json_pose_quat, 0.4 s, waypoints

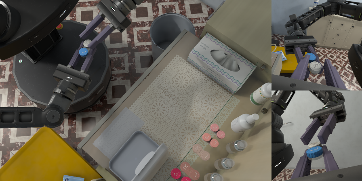R 395 -3 195, -32 95 0, 95 32 0, 28. L 394 7 231, -18 -91 -38, -98 20 0, 37. Camera 796 -217 961, -22 25 -94, 76 65 0
{"right": {"position": [0.395, -0.003, 0.195], "rotation": [0.576, -0.411, -0.575, -0.410], "gripper": 0.028}, "left": {"position": [0.394, 0.007, 0.231], "rotation": [0.430, 0.525, -0.644, 0.353], "gripper": 0.037}}

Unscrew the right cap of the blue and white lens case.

{"right": {"position": [0.395, -0.003, 0.196], "rotation": [0.577, -0.411, -0.575, -0.410], "gripper": 0.000}, "left": {"position": [0.396, 0.009, 0.233], "rotation": [0.291, 0.543, -0.751, 0.239]}}
